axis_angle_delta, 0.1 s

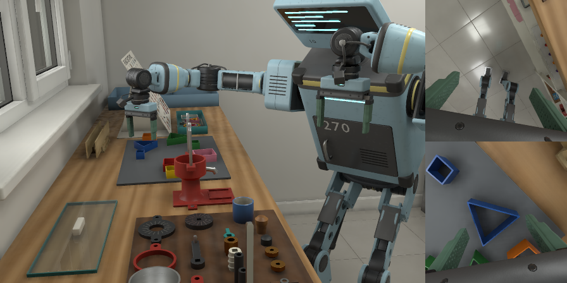R 436 -652 911, 0 0 -100, 21 -98 0, 89. L 421 99 1051, 0 0 -100, 0 -100 0, 110. Base. Camera 1476 542 1328, -74 -61 -28, -63 77 -2

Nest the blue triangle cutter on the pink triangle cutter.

right position: 0.1 -0.2 -1.2
left position: 0.0 0.0 0.0
base: 0.0 0.0 0.0
